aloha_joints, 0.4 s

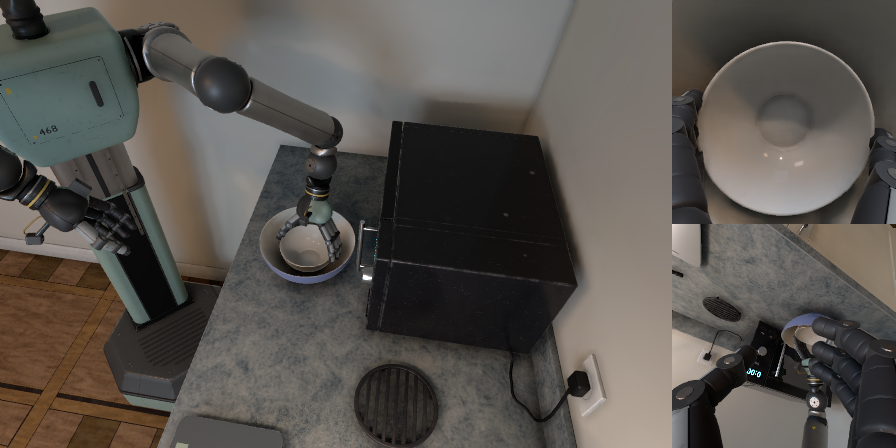R joints 133 42 -122 141 -35 -7 14, 438 -27 307, 35 52 -78, -93 21 -29, 49, tips 0 -34 145, 23 33 146, 0 33 146, -23 33 146. L joints 104 -3 129 103 68 -2 -154, 492 370 73, 18 -29 -94, -85 -53 1, 126, tips 0 84 140, 23 -74 146, 0 -79 144, -23 -75 145. Torso joints 871. Camera 1134 -34 964, -54 42 -73, 59 81 2
[1.820, -0.052, 2.248, 1.795, 1.191, -0.041, -2.694, 1.00, 0.000, 0.084, 0.140, 0.023, -0.074, 0.146, 0.000, -0.079, 0.144, -0.023, -0.075, 0.145, 2.323, 0.734, -2.129, 2.459, -0.619, -0.124, 0.245, 0.39, 0.000, -0.034, 0.145, 0.023, 0.033, 0.146, 0.000, 0.033, 0.146, -0.023, 0.033, 0.146, 0.871]

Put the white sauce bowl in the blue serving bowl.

[1.827, -0.058, 2.244, 1.806, 1.192, -0.042, -2.697, 1.00, 0.000, 0.085, 0.140, 0.023, -0.076, 0.145, 0.000, -0.080, 0.143, -0.023, -0.077, 0.144, 2.287, 0.728, -2.134, 2.452, -0.591, -0.164, 0.160, 0.39, 0.000, -0.034, 0.145, 0.023, 0.033, 0.146, 0.000, 0.033, 0.146, -0.023, 0.033, 0.146, 0.871]
